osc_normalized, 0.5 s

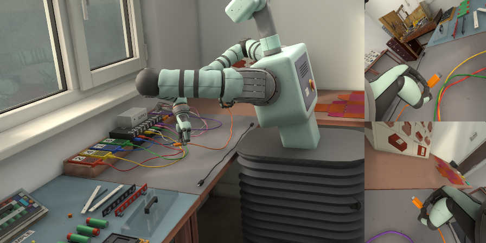R 369 -291 60, 10 -11 -99, -78 -62 -1, 0, tips 15 34 91, 16 45 92, 5 38 51. L 383 170 53, 9 11 -99, 78 -63 0, 0, tips 15 -34 91, 16 -45 92, 5 -38 52. Base. Camera -233 1386 573, 43 -85 -30, -90 -42 -8

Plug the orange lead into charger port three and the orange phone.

[0.371, 0.008, 0.034, 0.013, 0.022, 0.541, 1.00, 0.005, 0.015, -0.012, 0.006, -0.013, -0.015, 0.000, 0.000, 0.000, 0.409, -0.264, 0.012, -0.015, 0.020, -0.533, 0.99, 0.016, -0.048, -0.066, 0.016, 0.037, -0.066, 0.000, 0.000, 0.000, 0.000, 0.000, 0.000]
